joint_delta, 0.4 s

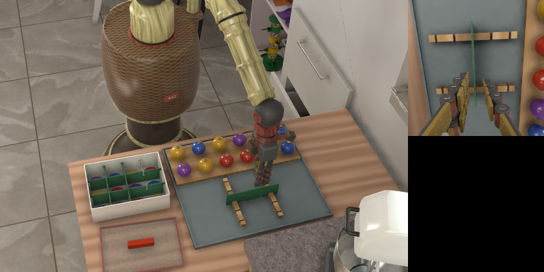R joints -5 41 21 68 0 50 104, 742 66 114, 0 0 -100, -99 15 0, 23. Torso joints 200. Base. Camera 1717 -641 1557, -61 32 -73, 43 90 3

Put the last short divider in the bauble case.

R506508504498500490494500 B500500500
